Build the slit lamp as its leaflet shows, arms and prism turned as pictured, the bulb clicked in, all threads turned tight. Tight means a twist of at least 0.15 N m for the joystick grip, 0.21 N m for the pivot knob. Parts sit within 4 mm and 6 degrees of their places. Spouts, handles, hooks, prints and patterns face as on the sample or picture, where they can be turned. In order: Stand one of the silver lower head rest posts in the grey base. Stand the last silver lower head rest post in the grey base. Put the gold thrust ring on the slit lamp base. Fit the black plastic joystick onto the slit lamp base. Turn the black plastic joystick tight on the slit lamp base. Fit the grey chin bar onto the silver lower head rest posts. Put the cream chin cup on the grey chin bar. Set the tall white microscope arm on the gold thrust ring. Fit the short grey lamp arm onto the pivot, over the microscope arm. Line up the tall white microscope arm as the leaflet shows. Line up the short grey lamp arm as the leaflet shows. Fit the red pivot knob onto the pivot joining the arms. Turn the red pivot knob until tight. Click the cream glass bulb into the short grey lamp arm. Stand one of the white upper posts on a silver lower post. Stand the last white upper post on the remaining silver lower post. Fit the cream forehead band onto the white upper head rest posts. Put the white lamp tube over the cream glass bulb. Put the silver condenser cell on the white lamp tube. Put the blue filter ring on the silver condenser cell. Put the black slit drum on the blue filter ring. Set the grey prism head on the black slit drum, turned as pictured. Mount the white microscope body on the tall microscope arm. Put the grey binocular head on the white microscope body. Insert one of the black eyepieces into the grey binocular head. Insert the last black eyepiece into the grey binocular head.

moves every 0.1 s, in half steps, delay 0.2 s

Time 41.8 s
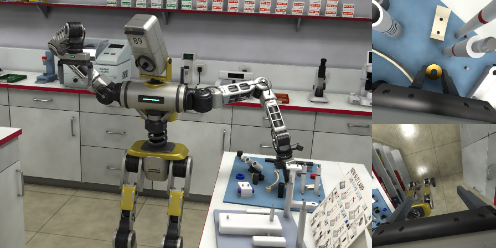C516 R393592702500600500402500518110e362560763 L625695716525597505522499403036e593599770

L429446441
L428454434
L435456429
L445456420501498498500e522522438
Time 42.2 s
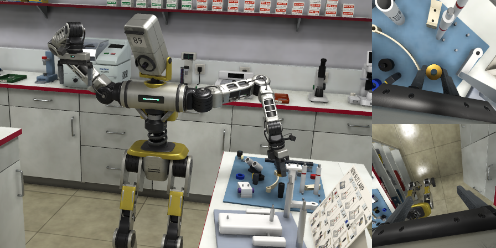C516 R393592702500600500402500518110e362560763 L611682705525597505522499403036e594598766

L455458413e523530427
L469462404
L482466399
L492470397
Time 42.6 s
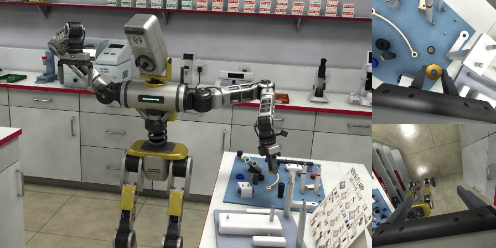C516 R393592702500600500402500518110e362560763 L599673688526596506523500403036e598604751

L497476396498500499500
L495482394
L494486393
L487494394
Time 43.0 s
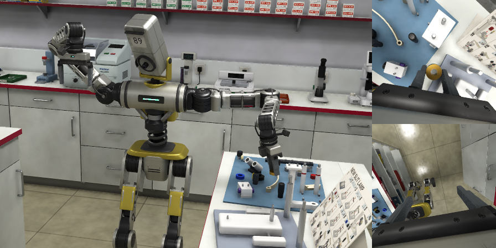C516 R393592702500600500402500518110e362560763 L597667666526596506523500403036e598610730

L480500394
L476508394499500497500e455522396
L474514398
L475520411
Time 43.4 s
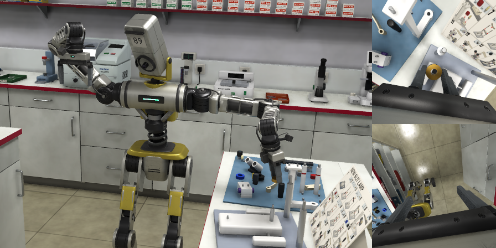C516 R393592702500600500402500518110e362560763 L594666643526596506524500403036e591617708

L479528428498500499500
L487534449
L494538469
L499528487
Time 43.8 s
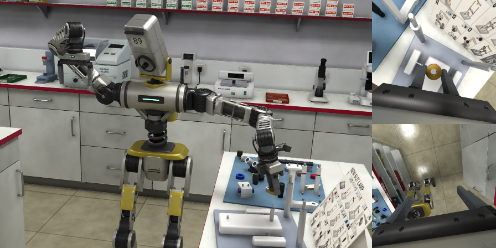C516 R393592702500600500402500518110e362560763 L589671625526596506524500403036e580620693

L502514496
L502506501
hold
hold
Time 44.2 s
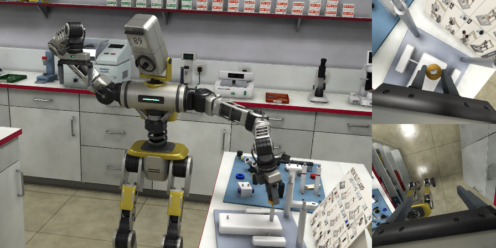C516 R393592702500600500402500518110e362560763 L588676622527596506524499403036e579621691

hold
L498502499
L498506499498498499500
L500510500
L500514500
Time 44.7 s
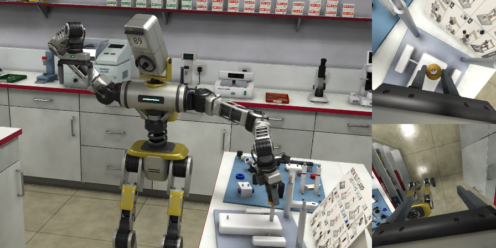C516 R393592702500600500402500518110e362560763 L588677622527596505524498403036e579622691

L500516500
L500514500
L500510500
L500508500
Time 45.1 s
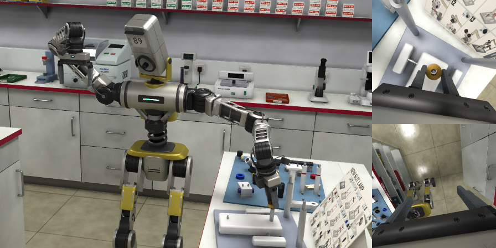C516 R393592702500600500402500518110e362560763 L588680622527596505525498403036e579623691

L500508500
L500508500
L498508499
L498508499
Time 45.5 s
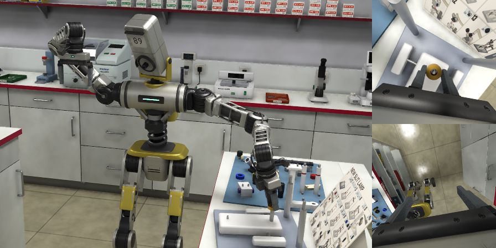C516 R393592702500600500402500518110e362560763 L588682622527596505525498403036e578623691

L500506500
hold
hold
hold
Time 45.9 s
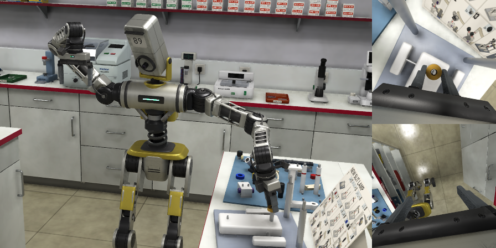C516 R393592702500600500402500518110e362560763 L588683622527596505525498403036e578624691

L500508500
L500518500499500502500
L500524500
L500524500
L499524502
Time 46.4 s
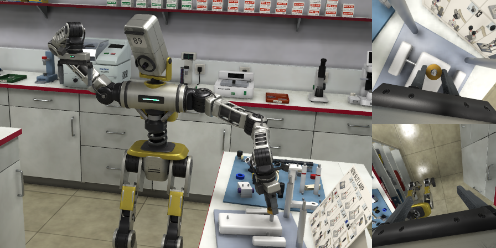C516 R393592702500600500402500518110e362560763 L588687622526596505525498403036e578625691

L500524500
L500522500
L500522500
L500516500
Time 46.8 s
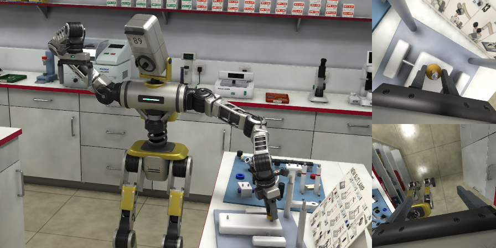C516 R393592702500600500402500518110e362560763 L588692622526596505525498403036e577627691

L498510499500500500510
L500504500
L500504500
hold
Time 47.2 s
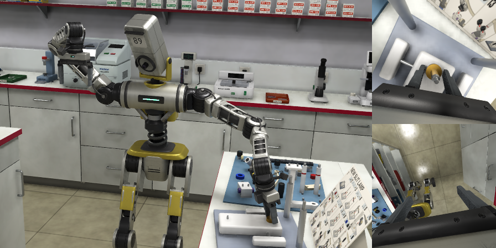C516 R393592702500600500402500518110e362560763 L588694622526596505525498403046e576628691

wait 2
L500476500
L500448500
L500428504497496501500
L499424513497492503500
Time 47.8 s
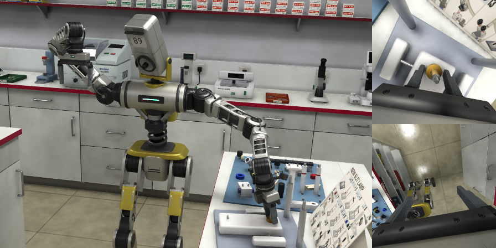C516 R393592702500600500402500518110e362560763 L588691622526596505525498403046e577626691

L498430530497488503500
L497442549496486505500
L496454570496484505500
L496462585495482507496
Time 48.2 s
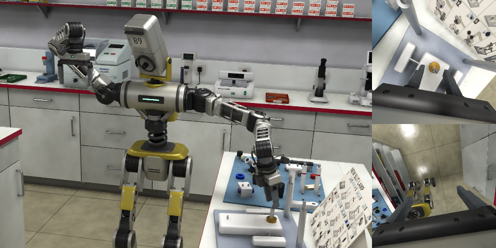C516 R393592702500600500402500518110e362560763 L588676627524597504531496405046e584621698

L494472595497482507500
L496480601497480507500
L497486603496480509500
L500488607496480509500
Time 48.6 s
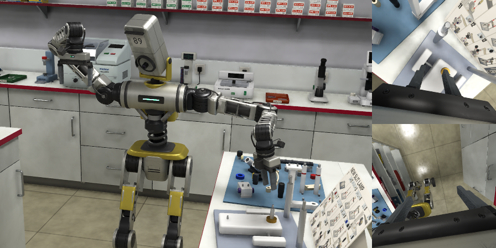C516 R393592702500600500402500518110e362560763 L587668645520598503543494410042e595615716

L506492607497480507500
L512496605497480507500e510460609
L521502603496480509500e499464608
L530506598496480509500e491470607
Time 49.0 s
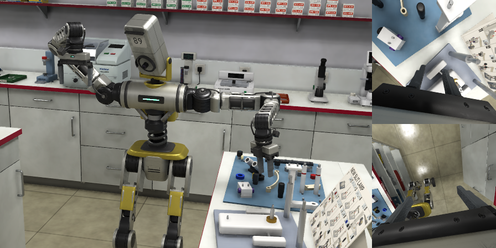C516 R393592702500600500402500518110e362560763 L588666668515599502556493417042e599606739

L543514592499480508500
L552522583499480508500
L561534570499480508500
L567540552497480507500
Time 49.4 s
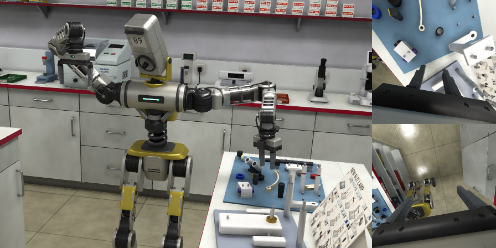C516 R393592702500600500402500518110e362560763 L595668688508600501568495427042e596600760

L567550537499482506500
L561556526499484506500e502514501
L541556515498486504500e505518493
L521548507499490502500
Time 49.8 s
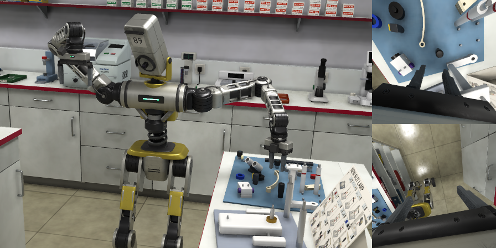C516 R393592702500600500402500518110e362560763 L609677698502600501578498437042e595600765

L507532503
L502516501
L500506500500500500500
hold
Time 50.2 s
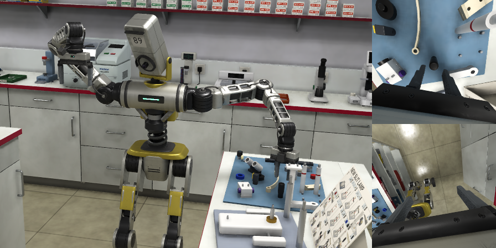C516 R393592702500600500402500518110e362560763 L613686700500600500581500442042e596602763

hold
hold
L500514500
L500530500
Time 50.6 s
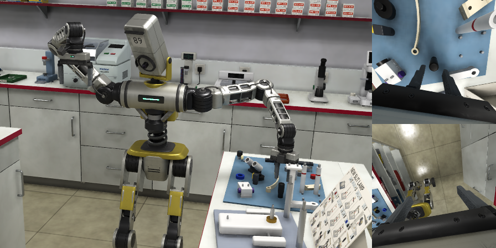C516 R393592702500600500402500518110e362560763 L613687700500600500581500442042e596602763

L500536500
L500534500
L500534500
L500532500
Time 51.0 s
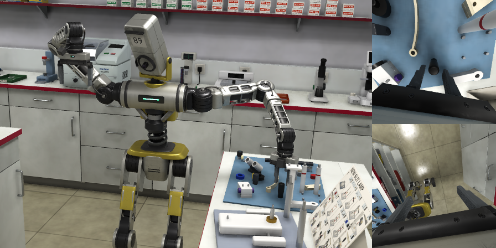C516 R393592702500600500402500518110e362560763 L613694700500600500581500442042e597603760

L500520500
hold
hold
L498498499500498500460
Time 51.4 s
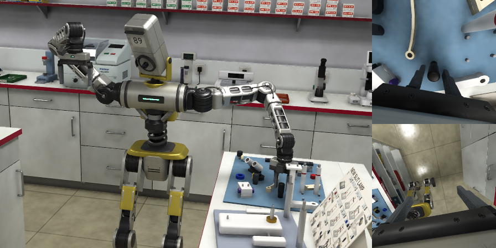C516 R393592702500600500402500518110e362560763 L613698700500600500581500442042e597604758

L500500500500498500460
L500500500500500500460
hold
hold
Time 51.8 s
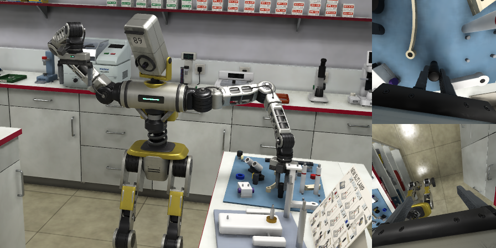C516 R393592702500600500402500518110e362560763 L613698700500600500582500442026e597604758

hold
L500486500e498504510
L500468500
L494446498497504501500
L486432496497508501500
L471432492500510500500
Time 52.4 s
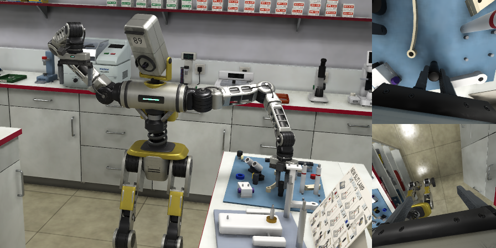C516 R393592702500600500402500518110e362560763 L613693700500600500581500442026e596603762

L456440486500510500500e494490515
L445454472500510500500e500498500
L439466461499510502500e506502487
L430478444499512502500e513508460
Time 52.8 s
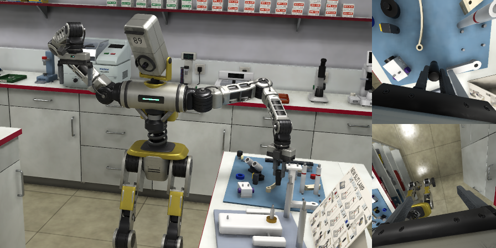C516 R393592702500600500402500518110e362560763 L606680697500600499577499436026e595601765

L429484428497512501500e517518440
L430490420498512499500
L433494417498514499500
L434496415500514500500
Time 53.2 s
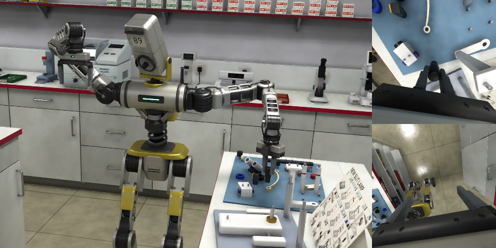C516 R393592702500600500402500518110e362560763 L591675684500600498571498430026e598604753

L436496412500512500500
L437498412500512500500
L437500412497514501500
L439500413498514499500
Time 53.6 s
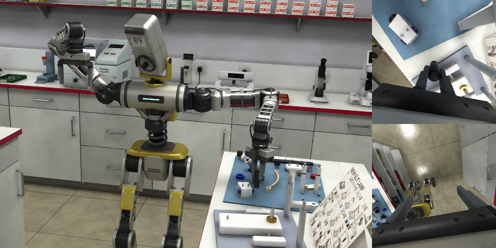C516 R393592702500600500402500518110e362560763 L577674666500600498564498423026e599609733

L439500413500512500500
L438498410500512500500
L438498410500514500500e456518405
L441496414500512500500e449516411
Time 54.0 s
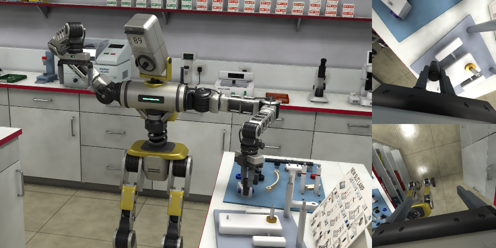C516 R393592702500600500402500518110e362560763 L564674647499600498556499418026e593616712

L446496418500510500500e446510418
L455506433500506500500e450512435
L466512446e457510449
L481528468500502500500
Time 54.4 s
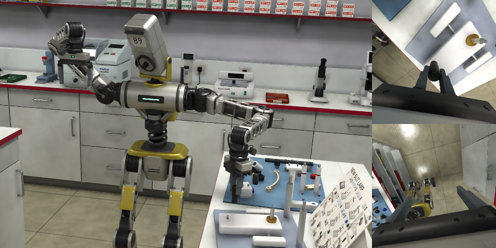C516 R393592702500600500402500518110e362560763 L552674629499600499549499413026e581619694

L491536481
L495528491
L499514497
hold
